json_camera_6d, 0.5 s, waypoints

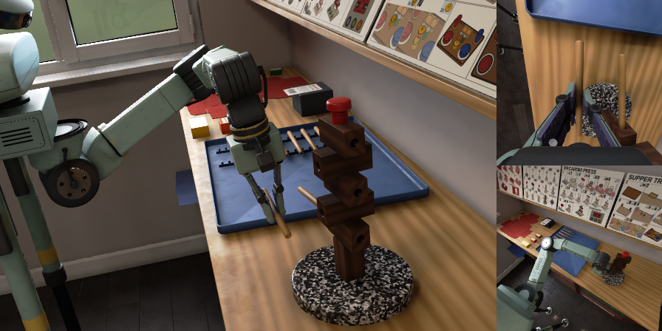R 45 74 948, 26 86 44, 94 -33 8, 10. Base. Camera 564, -13 -91 -39
{"arm": {"position": [0.045, 0.074, 0.948], "rotation": [-0.215, -0.396, 0.893, 0.940, -0.330, 0.080], "gripper": 0.010}, "base": [0.000, 0.000, 0.000]}

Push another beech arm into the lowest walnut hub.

{"arm": {"position": [0.121, 0.137, 0.766], "rotation": [-0.307, -0.337, 0.890, 0.863, -0.493, 0.111], "gripper": 0.000}, "base": [0.000, 0.000, 0.000]}
